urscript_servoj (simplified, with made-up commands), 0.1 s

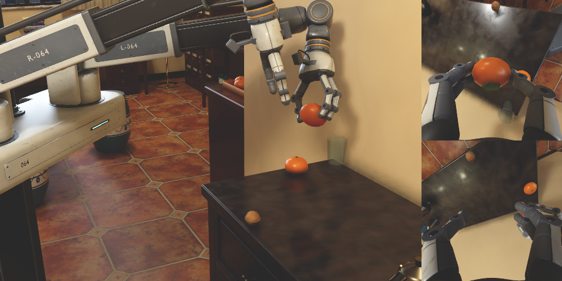R joints -20 109 190 1 -95 -93, 650 52 266, 23 10 -97, -39 92 0, 81, tips 0 -50 145, 12 48 147, -12 49 147. L joints 14 98 226 31 -100 -40, 690 205 176, 7 -50 -86, -85 42 -32, 55, tips 0 37 146, 12 -33 146, -12 -36 146. Torso joints 665. Camera 903 -950 522, -36 87 -33, 93 37 -2
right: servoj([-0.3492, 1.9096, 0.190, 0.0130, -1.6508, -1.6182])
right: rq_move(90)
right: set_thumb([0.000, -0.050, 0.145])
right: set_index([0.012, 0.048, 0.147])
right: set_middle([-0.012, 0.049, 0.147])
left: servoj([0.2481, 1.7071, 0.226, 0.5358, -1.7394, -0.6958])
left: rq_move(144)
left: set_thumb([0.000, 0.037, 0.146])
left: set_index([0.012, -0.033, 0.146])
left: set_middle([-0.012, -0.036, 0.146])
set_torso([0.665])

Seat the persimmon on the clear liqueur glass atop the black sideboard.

right: set_index([0.012, 0.049, 0.147])
left: servoj([0.2235, 1.7206, 0.229, 0.3921, -1.7058, -0.7672])
left: rq_move(174)
left: set_thumb([0.000, 0.032, 0.145])
left: set_index([0.012, -0.031, 0.146])
left: set_middle([-0.012, -0.032, 0.146])
